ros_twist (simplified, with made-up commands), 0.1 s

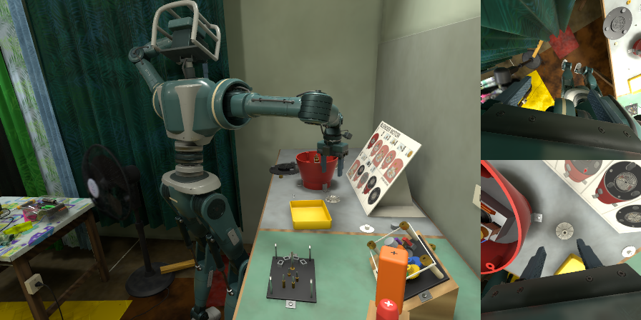R 350 -440 123, 1 1 -100, -3 -100 -1, 60. L 247 252 523, 0 0 -100, 0 -100 0, 110. Base. Camera -626 -987 541, 63 71 -30, 73 -68 -8

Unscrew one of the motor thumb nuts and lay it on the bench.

right_twist: {linear: {x: 0.080, y: 0.132, z: 0.156}, angular: {x: -0.01, y: 0.03, z: -0.25}}
right_gripper: {position: 0.039}
left_twist: {linear: {x: 0.000, y: 0.000, z: 0.000}, angular: {x: 0.00, y: 0.00, z: 0.00}}
left_gripper: {position: 0.110}
cmd_vel: {linear: {x: 0.000, y: 0.000}, angular: {z: 0.00}}
